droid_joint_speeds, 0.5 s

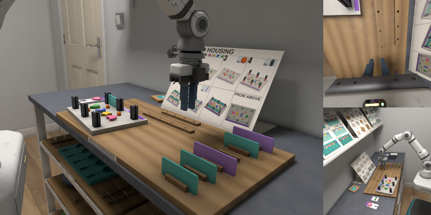R joints -8 31 98 0 51 85, 603 81 111, 0 0 -100, 97 23 0, 20. Torso joints 449. Camera 241 -497 305, 41 86 -29, 90 -43 2

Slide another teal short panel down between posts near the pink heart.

[0.39, 0.21, -0.36, -0.01, 0.16, -0.43, 0.82, 0.000]
